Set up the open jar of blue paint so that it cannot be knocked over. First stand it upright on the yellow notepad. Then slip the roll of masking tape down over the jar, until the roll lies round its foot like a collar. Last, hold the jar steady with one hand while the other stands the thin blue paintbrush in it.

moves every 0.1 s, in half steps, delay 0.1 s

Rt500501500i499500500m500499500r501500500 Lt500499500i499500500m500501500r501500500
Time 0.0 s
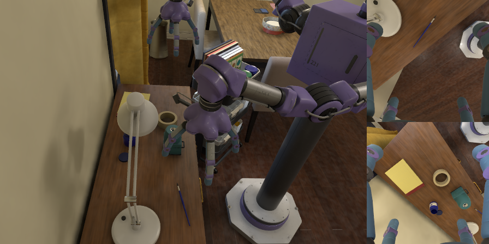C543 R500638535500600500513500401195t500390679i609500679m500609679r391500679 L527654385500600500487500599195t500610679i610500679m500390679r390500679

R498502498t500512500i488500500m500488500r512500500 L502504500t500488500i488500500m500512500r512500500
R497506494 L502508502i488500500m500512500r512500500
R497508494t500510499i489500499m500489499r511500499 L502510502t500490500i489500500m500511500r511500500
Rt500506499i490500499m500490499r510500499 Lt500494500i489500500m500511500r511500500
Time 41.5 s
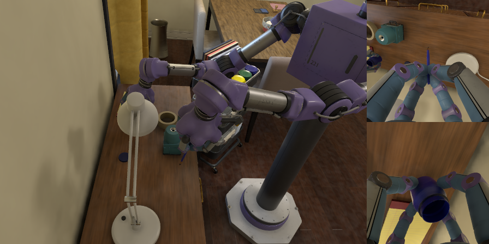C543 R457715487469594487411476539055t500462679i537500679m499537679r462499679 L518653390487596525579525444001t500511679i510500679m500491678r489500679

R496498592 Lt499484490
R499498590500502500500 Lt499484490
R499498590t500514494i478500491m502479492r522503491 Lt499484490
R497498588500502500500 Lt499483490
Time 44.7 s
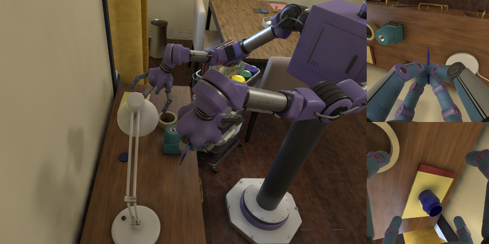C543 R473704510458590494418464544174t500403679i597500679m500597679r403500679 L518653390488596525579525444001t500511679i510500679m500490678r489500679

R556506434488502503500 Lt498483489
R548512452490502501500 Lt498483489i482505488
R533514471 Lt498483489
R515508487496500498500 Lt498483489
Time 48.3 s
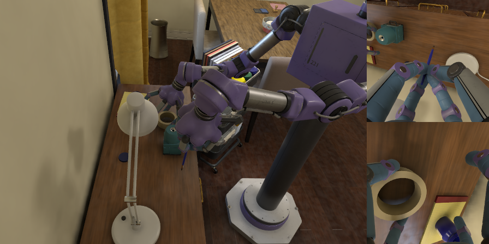C543 R487717495455588486420467549158t500419681i597500679m500597679r429500678 L518653390488596525579525444003t500510678i512502679m496487680r491500678

Rr512493499 Lt500497501r503500501
R500498500
Li495498498m502505498r504500499
R500500500 Lt500496497i490498495m502509495r507500495
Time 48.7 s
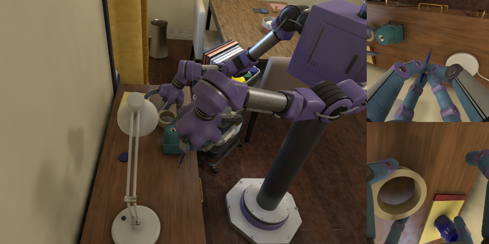C543 R487716495455588486420467549158t500419682i597500679m500597679r431500678 L518653390488596525579525444006t500511680i515501681m498485681r489499681

Lr507501495
Lt500497497
Lr506500497
Lt500497498m502508496
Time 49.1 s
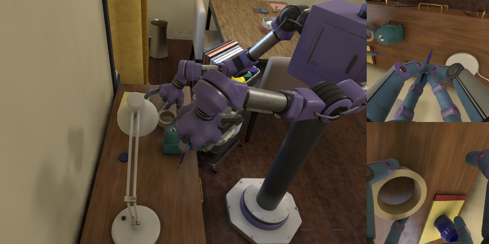C543 R487716495455588486420467549158t500419681i597500679m500597679r431500678 L518653390488596525579525444005t500511679i514502681m498486680r489500680

R500496500 Lt500497498
R500486500
R498476502 Lt500497498
R496474504 Lr505500496
R489478509500502500500
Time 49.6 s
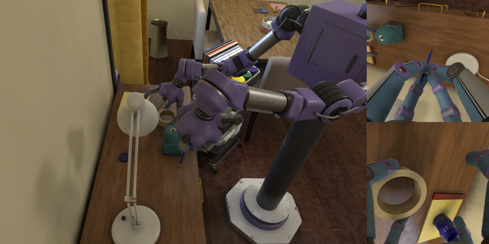C543 R487713495455588486420467549158t500419681i597500679m500597679r431500678 L518653390488596525579525444005t500511679i514502681m498486680r489500680

R481482516500504500500 Lt500497498r505499497
R468480527500504500500
R453474538500506500500
R442466547500510500500
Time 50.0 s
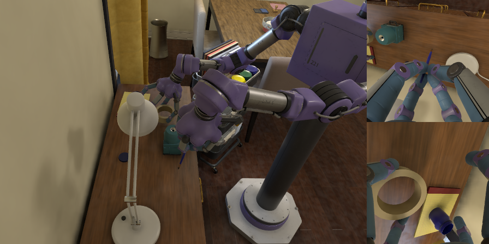C543 R483709498455588487421467551158t500419681i597500679m500597679r431500678 L518653390488596525579525444005t500511679i514502681m498486680r489499679

R435460553500512500500
R433454555500512500500
R435452553500512500500 Lt500498498
R435454553502512500500
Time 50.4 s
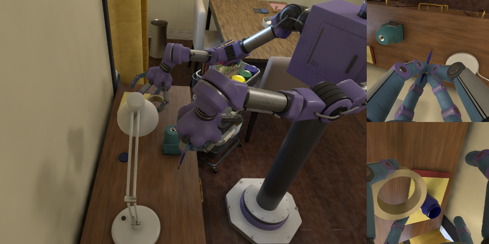C543 R470701509454588490425467557158t500419681i597500679m500597679r432500678 L518653390487596525579525444005t500511679i514502681m498486680r489499679

R431462555502512500500 Lr505499497
R429476554500512502500 Lt500497499i492498496
R431494553500510502500
R440508549502508502500
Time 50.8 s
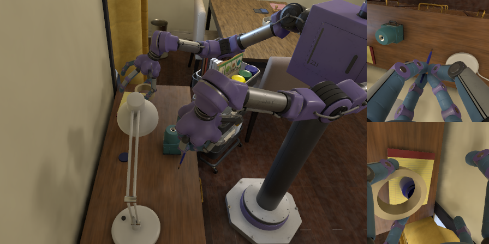C543 R457694519454589494429468563158t500419681i597500679m500597679r432500678 L518653390488596525579525444006t500512678i513502681m498486680r489500679

R453518536502506502500
R470518524502504502500
R485510511
hold
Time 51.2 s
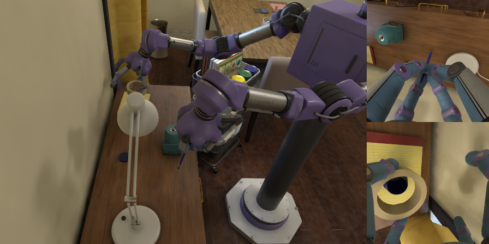C543 R445696529454588497433467566158t500419681i597500679m500597679r432500678 L518653390488596525579525444006t500511679i513502681m498486680r489499679

R502500500500502500500 Lm503507496
R502500498
R500500498500500500500
hold
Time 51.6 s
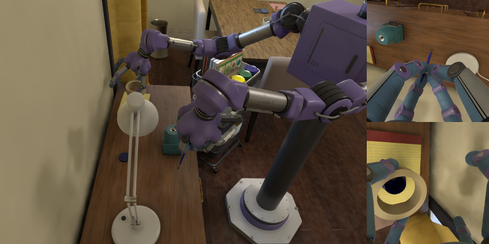C543 R444696529453588498434467567158t500419681i597500679m500597679r432500678 L518653390488596525579525444006t500511679i513502681m498486680r489499679

Li504498500m503498499r505500497
hold
Lm502499499
Lt500497499m500501500r505501498
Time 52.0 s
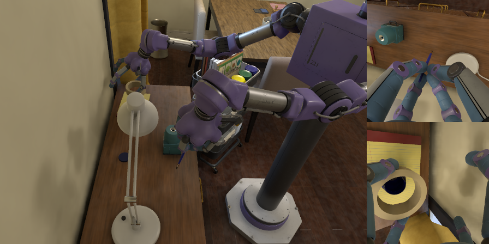C543 R444696529453588498434467567158t500419681i597500679m500597679r432500678 L518653390488596525579525444007t500511678i516502681m499484680r489499679

Lm499500500
Li502498501m501500500
Li502498500r506502497
Li503499500
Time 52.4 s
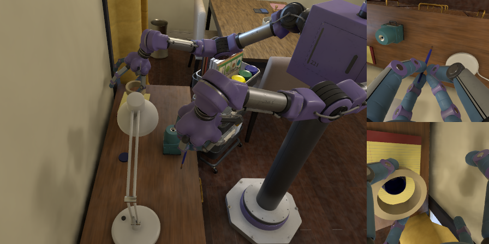C543 R444696529453588498434467567158t500419681i597500679m500597679r432500678 L518653390488596525579525444008t500510678i518500681m500483680r489498679

Li502499500m501500499
Li502499500m501499499
hold
hold
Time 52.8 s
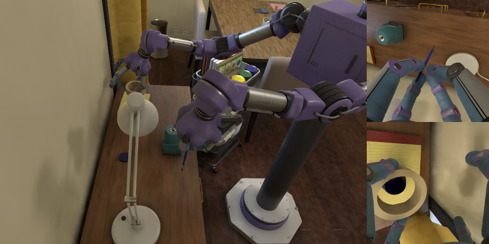C543 R444696529453588498434467567158t500419681i597500679m500597679r432500678 L518653390488596525579525444008t500510678i521499681m501482679r490498679

hold
hold
hold
hold
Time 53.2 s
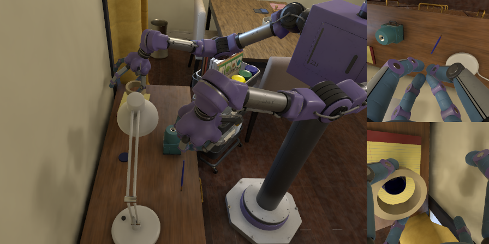C543 R444696529453588498434467567158t500419681i597500679m500597679r432500678 L518653390488596525579525444009t500510678i522499681m502482679r490498679

hold
hold
hold
hold
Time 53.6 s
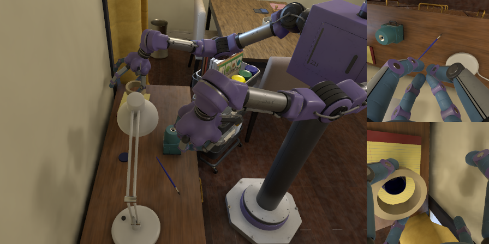C543 R444696529453588498434467567158t500419681i597500679m500597679r432500678 L518653390488596525579525444009t500510678i522499681m502482679r490498679

hold
hold
hold
hold
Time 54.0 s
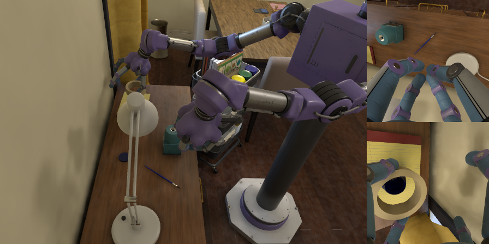C543 R444696529453588498434467567158t500419681i597500679m500597679r432500678 L518653390488596525579525444009t500510678i522499681m502482679r490498679

hold
hold
hold
hold
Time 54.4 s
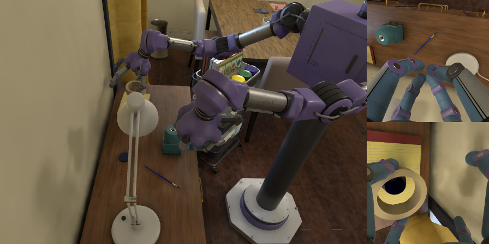C543 R444696529453588498434467567158t500419681i597500679m500597679r432500678 L518653390488596525579525444009t500510678i522499681m502482679r490498679

R502516502494500500500
R504534502490500499500
R502544504
R500544502
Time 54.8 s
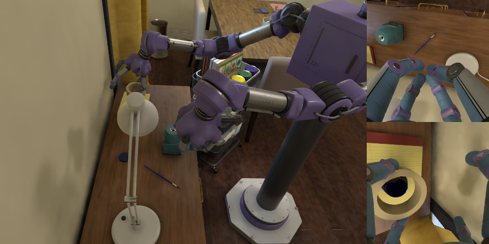C543 R445700529453588494434469568158t500419681i597500679m500597679r432500678 L518653390488596525579525444009t500510678i522499681m502482679r490498679

R500546500
R500546500
R500542500
R502540498
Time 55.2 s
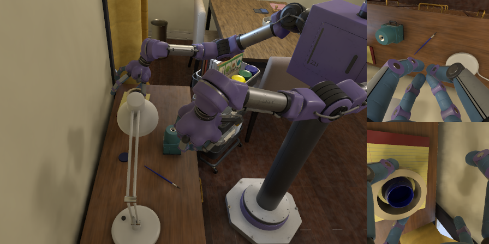C543 R444709530453588494433470568158t500419681i597500679m500597679r431500678 L518653390488596525579525444009t500510678i522499681m502482679r490498679

R502534500
R500528500
R500514500r496498500
Rr493496500
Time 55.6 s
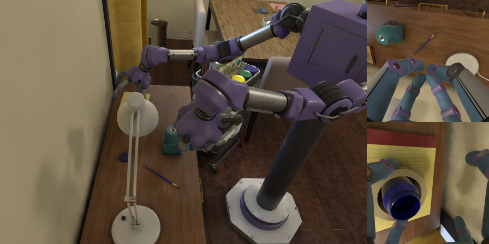C543 R445717530453588494433470568159t500419681i597500679m500597679r431502679 L518653390488596525579525444009t500510678i522499681m502482679r490498679

R500502500r493493500
Rr499491500
Rr506490500
Rt500502500r504496500
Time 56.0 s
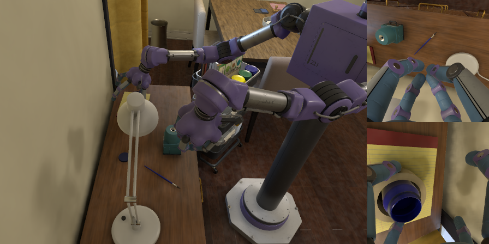C543 R445717530453588494433470568154t500424682i597500679m500597679r420500679 L518653390488596525579525444009t500510678i522499681m502482679r490498679

R496500500t500499500r502502500
R496494500t500498500i502500500m500502500r499502500
R500484500t500496500i504500500m500504500r497502500
R510470501i501500500m500501500r497500500
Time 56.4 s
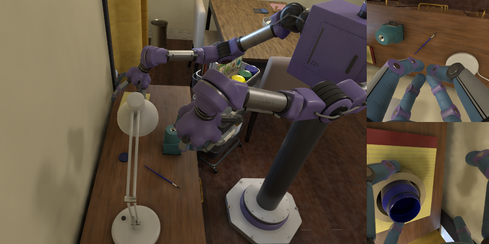C543 R444717529454588494433470568156t500422682i597500679m500597679r420501679 L518653390488596525579525444009t500510678i522499681m502482679r490498679

R520458504i496500500m500497500
R520464504t500493499i493500500m500493500r489499500
R510480503t500491498r489499500
Rt500491498
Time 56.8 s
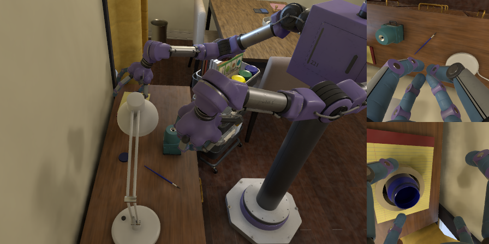C543 R447710530453588494434469568159t500417682i595500679m500596679r415501679 L518653390488596525579525444009t500510678i522499681m502482679r490498679

Rt500494499
R500500500t500497499
R502494500t500506499i495500500m500494500r506499500 L500506498502500500500t500509500i497501498m498499500r491502500
R510460501500500498500t500512499i489500500m500488500r512499500 L507540489514496505500t500523502i509501498m498488500r479502500
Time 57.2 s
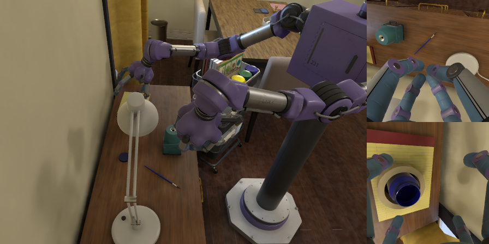C543 R448709530453588494433470568166t500408680i593500679m500593679r407501679 L518653390488596525579525444009t500510678i522499681m502482679r490498679

R518430499502500496500i489500500m500488500r512500500 L514576475527492510500t500524501i519501498m499479500r472501500
R512434475509496491500t500506500i489500500m500488500r512500500 L518592471533490513500t500521500
R502462448513492485500t500503500i489500500m500488500r512500500 L516584475533488515500
R501480416511488487500t500503500i489500500m500488500r512500500 L516578481533488515500
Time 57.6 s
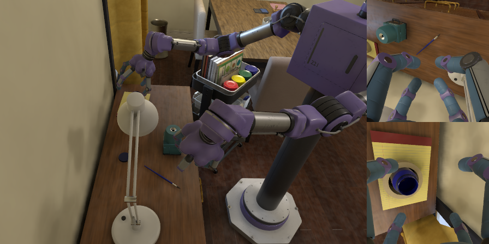C543 R450699529456590496432470567141t500420679i581500679m500581679r420500679 L520666387481590539580537453050t500535679i535500678m500465679r466500678

R508484398509484491500t500506500i488500500m500488500r512500500 L519572484535486515500
R517486391506482495500t500508500i488500500m500488500r512500500 L521564486535486515500
R521488391504480498500t500508500i488500500m500488500r512500500 L523560486533486515500
R525488394504480500500t500511500i488500500m500488500r512500500 L523556488533488515500
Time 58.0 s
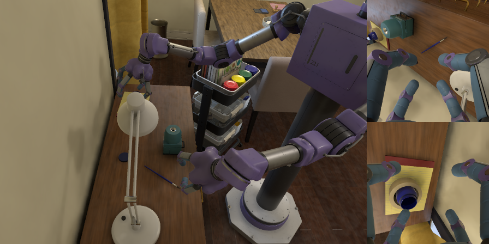C543 R452695509463593497423471557120t500426679i568500679m500566679r434500679 L523681384467576557579555472060t500540679i540500679m500461679r461500679

R529488396502480500500t500512500i488500500m500488500r512500500 L525554490533488515500
R533488396500482502500t500512500i488500500m500488500r512500500 L525552488533486515500
R534488400500482502500t500512500i487500500m500488500r512500500 L527550488533486515500
R536488401500482502500t500512500i487500500m500488500r512500500 L529550490533486515500
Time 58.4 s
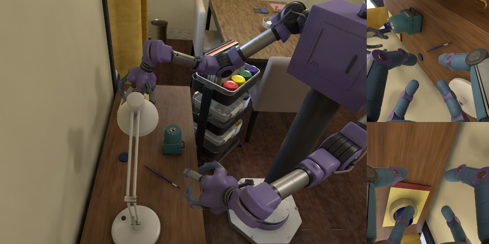C543 R458693487463593493416470545092t500440679i553500679m500552679r449500679 L528691382454557569574567494060t500540679i540500679m500461679r461500679

R540492401500482500500t500512500i487500500m500488500r512500500 L529550490531484515500
R544492401498482500500t500512500i487500500m500487500r512500500 L531552491531484515500
R546492403500482500500t500512500i487500500m500487500r512500500 L533554489531484515500
R550496404500482498500t500512500i494500500m500494500r506500500 L535560493531484515500
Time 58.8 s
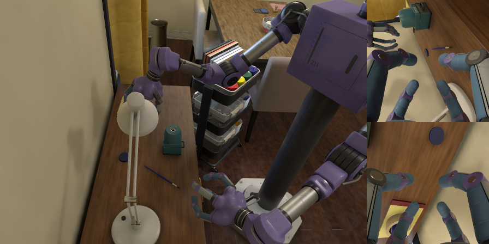C543 R465691468464592489411469534066t500453679i540500679m500539679r461500679 L533700380443538573567573515060t500540679i540500679m500461679r461500679

R554500406502482496500t500512500i494500500m500494500r506500500 L534558497529486514500
R556504410504482496500t500503498i492500497m500493497r507500497 L522538500517490509500
R560506411504482494500t500513493i475500488m500476488r525500488
R563510413507482493500t500505498i493500497m500493497r507500497 L500498500500500500500
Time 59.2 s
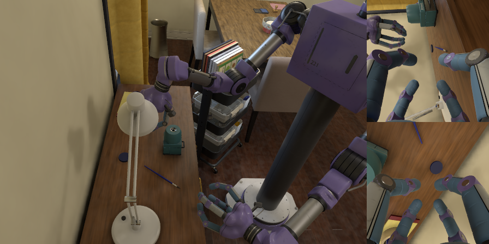C543 R478690446467593485407470520040t500469679i529500679m500528679r472500679 L540711379432515572556573538060t500540679i540500679m500461679r461500679

R567516417511482491500t500515495i483500491m500483491r517500491
R571522422515480487500t500521489i476500483m500476483r524500483
R572526426519478486500t500495503i507500504m500507504r493500504 L500500500
R572528434523478486500t500488507i519502509m500518509r482501509
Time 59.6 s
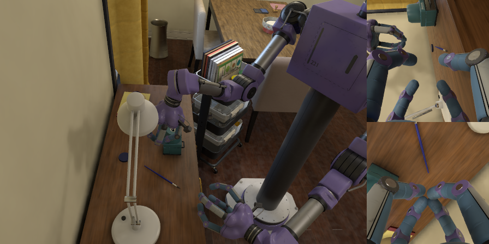C543 R492693428476596488403476505006t500485671i509498669m500510670r491499669 L540711379432514572556573538060t500540679i540500679m500461679r461500679

R571530444525478486500t500488507i518502509r482502509
R558542453525480488500
R537556459521484490500
R509572469513490493500
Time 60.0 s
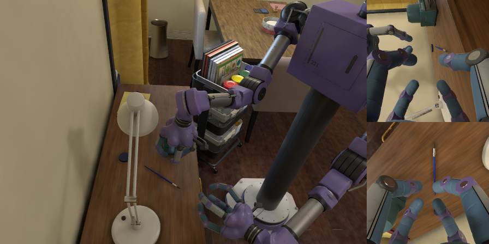C543 R506699417485599501402485488033t500473678i525500678m500526678r475500678 L540711379432515572556573538060t500540679i540500679m500461679r461500679

R484578477
R473574484
R475560486
R485534491498500502500
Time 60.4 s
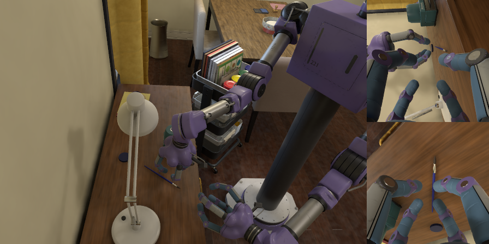C543 R507715411489599509402491481036t500472679i527500679m500528679r473500678 L540711379432515572556573538060t500540679i540500679m500461679r461500679

hold
hold
hold
hold
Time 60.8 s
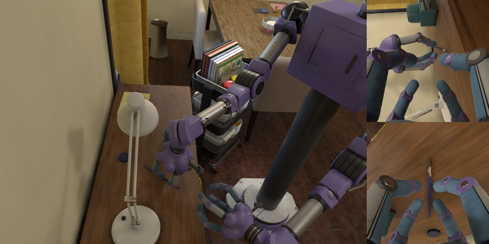C543 R504721410489599508402490481036t500472679i527500679m500528679r473500678 L540711379432515572556573538060t500540679i540500679m500461679r461500679

R498502502
R496506502
R494510502
R494508502
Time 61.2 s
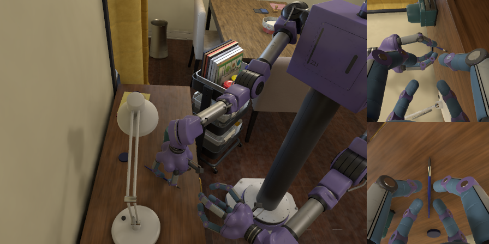C543 R504721410488599508402490481036t500472679i527500679m500528679r473500678 L540711379432515572556573538060t500540679i540500679m500461679r461500679

R494508502
R494510502
R494510502
R496510500
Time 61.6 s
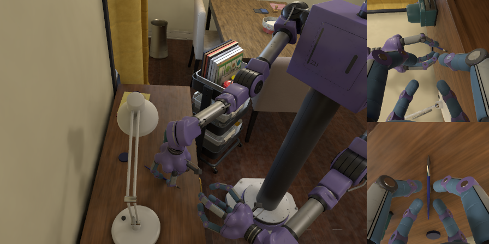C543 R503723410488599508402490481036t500472679i527500679m500528679r473500678 L540711379432515572556573538060t500540679i540500679m500461679r461500679

R496510500
R498510500
R500510500
R500510500
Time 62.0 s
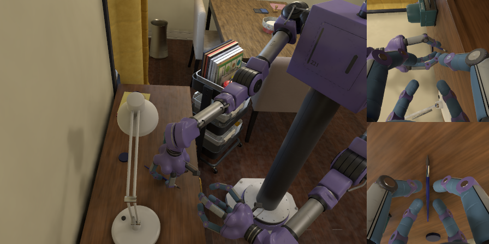C543 R502725410488599508402490481036t500472679i527500679m500528679r473500678 L540711379432515572556573538060t500540679i540500679m500461679r461500679

R500510500
R500510500
R500512500
R500512500
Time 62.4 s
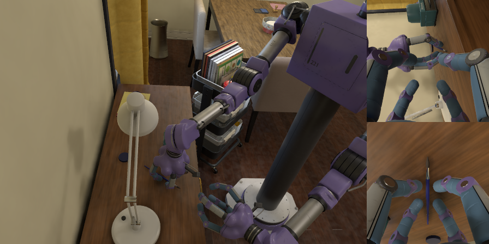C543 R502727410488599508402490481036t500472679i527500679m500528679r473500678 L540711379432515572556573538060t500540679i540500679m500461679r461500679

R500500500
Rt500499501
Ri501500500
hold
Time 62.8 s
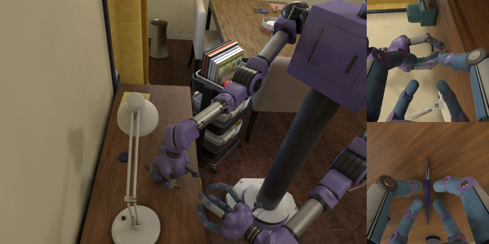C543 R502727410489599508402490481035t500473678i527500679m500528679r473500678 L540711379432515572556573538060t500540679i540500679m500461679r461500679

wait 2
R500502500t500505500i496500500m500496500r504500500
R500504500
Rt500505500i495500500m500495500r504500500
Rt500504500i495500500m500495500r505500500
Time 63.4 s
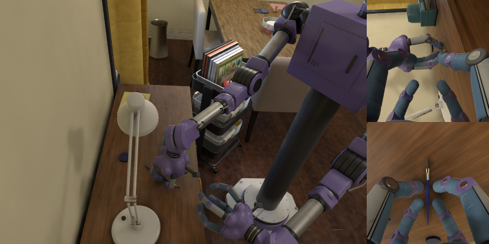C543 R502728410489599508402490481029t500477679i525500679m500525679r475500679 L540711379432515572556573538060t500540679i540500679m500461679r461500679

Rt500504500i495500500m500495500
Rt500504500i495500500m500495500r505500500
R500504502t500504500i495500500m500495500r505500500
Rt500504500i495500500m500495500r505500500
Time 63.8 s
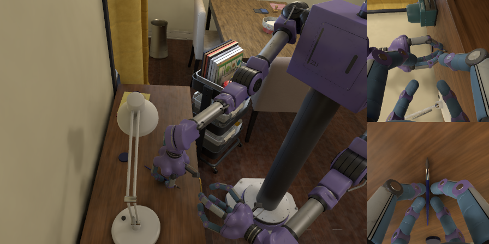C543 R502728410489599508402490481019t500482678i520500679m500520679r480500679 L540711379432515572556573538060t500540679i540500679m500461679r461500679

Rt500504500i495500500m500495500r505500500
Rt500504501i495500500m500494500r505500500
Rt500504501i495500501m500494500r505500500
Rt500499500i500499500m500494499r506500499
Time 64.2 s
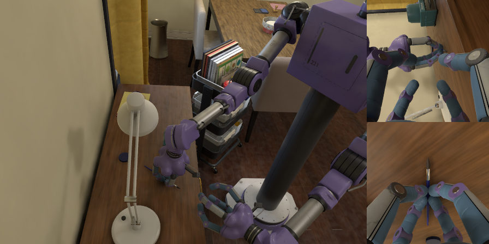C543 R502728410489599508402490481009t500486678i514500679m500515679r485500679 L540711379432515572556573538060t500540679i540500679m500461679r461500679

Rm500493499r506500499
Ri501500499r507500499
R500504500t500505499i494500498m500494497r505500497
Rt500508497i489500495m500491493r508501494
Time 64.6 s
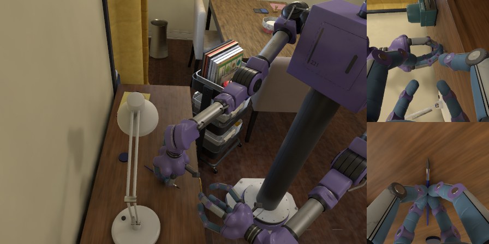C543 R502728410488599508402490481005t500486679i514500679m500510681r489499680 L540711379432515572556573538060t500540679i540500679m500461679r461500679

Rm500491494
Ri490500495m500490494r510500494
Rt500506497i490500495m500489494
R500496500
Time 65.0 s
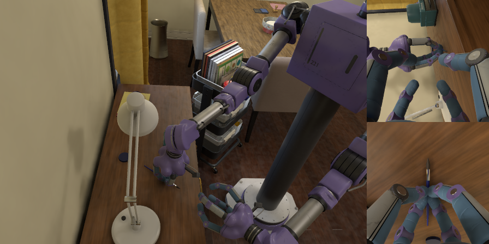C543 R502728410489599508402490481003t500489678i511500679m500511680r488500679 L540711379432515572556573538060t500540679i540500679m500461679r461500679

R500486500
R502476500500496500500
R506470500502490498500r510500494
R510474499504480498500t500504498i494500497m500492496r507500496
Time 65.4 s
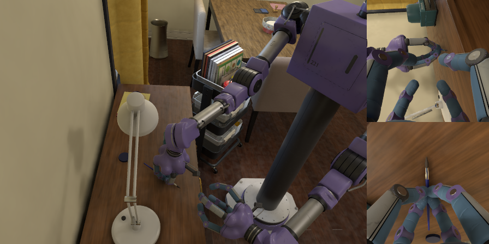C543 R502726410488599508402490481002t500489678i511500679m500511680r489500679 L540711379432515572556573538060t500540679i540500679m500461679r461500679

R512486499504472498500
R516498501506466497500t500502499i496500498m500495497r505500497
R514500501506464495500t500505497i492500495m500490494r509500495
R514498499504462494500i491500495m500489494r510500494
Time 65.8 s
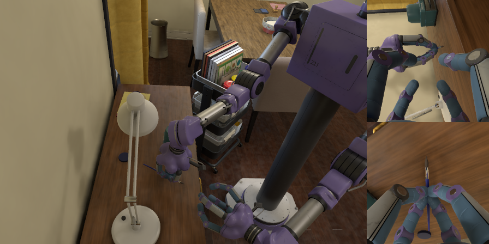C543 R505722410489599508408493462002t500489679i511500679m500511680r488500679 L540711379432515572556573538060t500540679i540500679m500461679r461500679

R514498501502464496500t500506497r511500494
R512498501502464496500
R510498501502464496500
R510500501500464496500
